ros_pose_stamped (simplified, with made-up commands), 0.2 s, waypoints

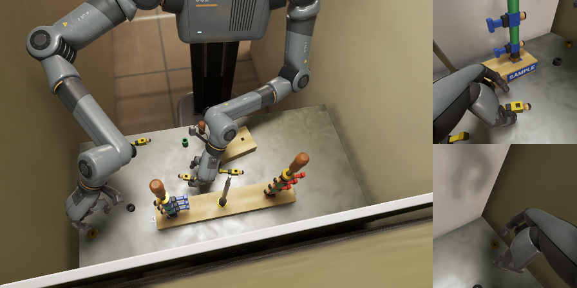R 622 -410 171, 11 9 -99, 46 -89 -3, 26, tips 17 17 123, 26 75 125, 6 43 74, -13 40 67. L 489 -133 58, -11 -46 -88, -99 3 10, 26, tips 17 -17 123, 26 -76 125, 6 -44 75, -13 -40 67. Camera 770 -117 949, -40 8 -91, 10 99 4
right_pose: {position: {x: 0.6222, y: -0.4099, z: 0.1708}, orientation: {x: -0.969, y: -0.237, z: -0.064, w: 0.029}}
right_gripper: {position: 0.0255}
right_thumb: {thumb_x: 0.0167, thumb_y: 0.0174, thumb_z: 0.1232}
right_index: {index_x: 0.0261, index_y: 0.0754, index_z: 0.1248}
right_middle: {middle_x: 0.0056, middle_y: 0.0434, middle_z: 0.0743}
right_ring: {ring_x: -0.0131, ring_y: 0.0401, ring_z: 0.0666}
left_pose: {position: {x: 0.4887, y: -0.1325, z: 0.0578}, orientation: {x: 0.683, y: -0.689, z: 0.129, w: 0.205}}
left_gripper: {position: 0.0263}
left_thumb: {thumb_x: 0.0170, thumb_y: -0.0171, thumb_z: 0.1234}
left_index: {index_x: 0.0262, index_y: -0.0758, index_z: 0.1248}
left_middle: {middle_x: 0.0056, middle_y: -0.0439, middle_z: 0.0749}
left_ring: {ring_x: -0.0131, ring_y: -0.0405, ring_z: 0.0670}

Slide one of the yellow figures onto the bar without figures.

right_pose: {position: {x: 0.6219, y: -0.4099, z: 0.1706}, orientation: {x: -0.969, y: -0.237, z: -0.065, w: 0.029}}
right_gripper: {position: 0.0260}
right_thumb: {thumb_x: 0.0168, thumb_y: 0.0167, thumb_z: 0.1232}
right_index: {index_x: 0.0259, index_y: 0.0751, index_z: 0.1248}
right_middle: {middle_x: 0.0056, middle_y: 0.0434, middle_z: 0.0745}
right_ring: {ring_x: -0.0132, ring_y: 0.0404, ring_z: 0.0663}
left_pose: {position: {x: 0.4871, y: -0.1377, z: 0.0456}, orientation: {x: 0.681, y: -0.691, z: 0.130, w: 0.203}}
left_gripper: {position: 0.0222}
left_thumb: {thumb_x: 0.0170, thumb_y: -0.0211, thumb_z: 0.1234}
left_index: {index_x: 0.0262, index_y: -0.0723, index_z: 0.1248}
left_middle: {middle_x: 0.0056, middle_y: -0.0443, middle_z: 0.0749}
left_ring: {ring_x: -0.0131, ring_y: -0.0404, ring_z: 0.0672}
